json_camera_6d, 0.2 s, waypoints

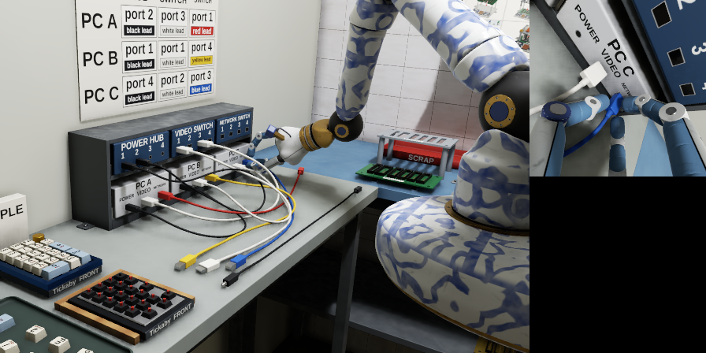R -25 -42 1277, -79 28 54, 25 -66 71, 19, tips 0 -20 146, 12 7 144, -17 9 146. Base. Camera 383, 6 -95 -29
{"arm": {"position": [-0.025, -0.042, 1.277], "rotation": [-0.555, -0.696, -0.455, 0.249, -0.661, 0.707], "gripper": 0.019, "thumb": [0.000, -0.020, 0.146], "index": [0.012, 0.007, 0.144], "middle": [-0.017, 0.009, 0.146]}, "base": [0.000, 0.000, 0.000]}

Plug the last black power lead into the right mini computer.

{"arm": {"position": [-0.024, -0.043, 1.277], "rotation": [-0.554, -0.697, -0.456, 0.249, -0.661, 0.708], "gripper": 0.024, "thumb": [0.000, -0.021, 0.146], "index": [0.018, 0.010, 0.146], "middle": [-0.017, 0.010, 0.147]}, "base": [0.000, 0.000, 0.000]}
